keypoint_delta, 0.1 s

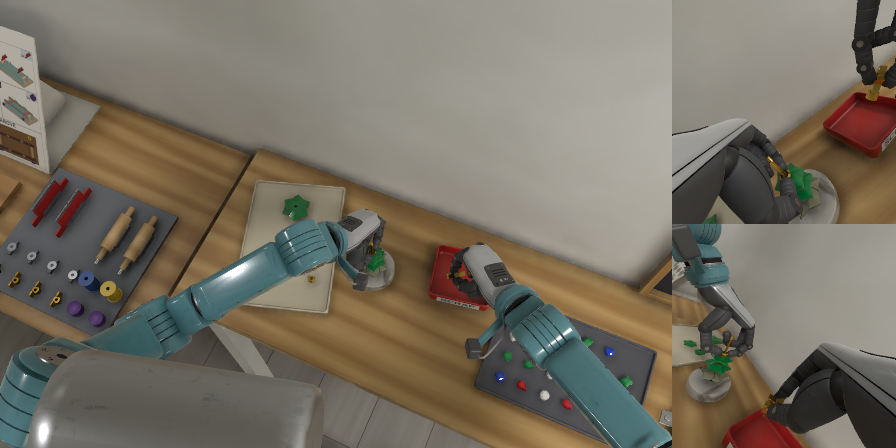R 128 1018 408, -31 91 28, -17 -34 92, 0, tips 16 37 124, 16 55 125, 6 45 63. L -10 1065 471, 19 98 -8, -46 2 -89, 3, tips 17 -33 106, 18 -58 107, 6 -44 73. Base. Camera 2038, -6 89 44, 100 7 0

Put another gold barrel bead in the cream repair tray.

R500500500501501496499498504t502509497i501492497m500500500 L500496500502500504498500496t500497499i501504498m500500497
